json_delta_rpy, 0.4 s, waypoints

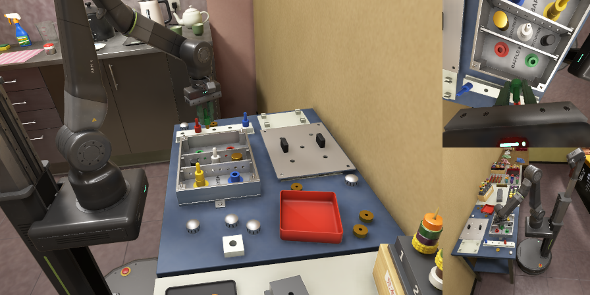R 403 178 126, 0 0 -100, -91 -42 0, 24. Base. Camera 438 -750 608, 0 84 -54, 99 -7 -10

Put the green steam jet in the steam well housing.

{"arm": {"position": {"x": -37.9, "y": -49.9, "z": -25.8}, "rotation": {"roll": -0.2, "pitch": 0.1, "yaw": 0.0}, "grip": 0.00}}
